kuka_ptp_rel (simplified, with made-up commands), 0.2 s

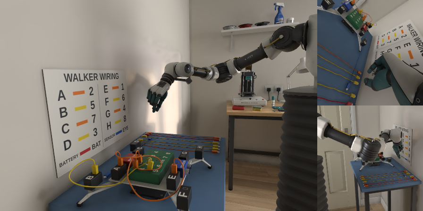R joints 7 65 93 66 -54 -28, 492 -553 163, 18 -26 -95, 91 42 6, 6, tips 15 32 125, 15 62 126, 7 43 74, -10 40 66, -22 39 59. Torso joints 370. Base. Camera 1012 151 324, -60 -78 -16, -79 61 -4

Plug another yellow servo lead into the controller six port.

PTP_REL {A1 -4.06, A2 -0.70, A3 -0.92, A4 -5.55, A5 6.96, A6 -3.16}
